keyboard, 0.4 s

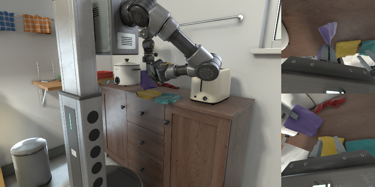R 115 189 1147, 9 57 81, 88 35 -34, 40. L 60 132 1326, 0 100 0, 44 0 -90, 3. Base. Camera 1080, 0 23 97, 100 1 0

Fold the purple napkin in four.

L> a41 r5 s21 k1 e16 j1
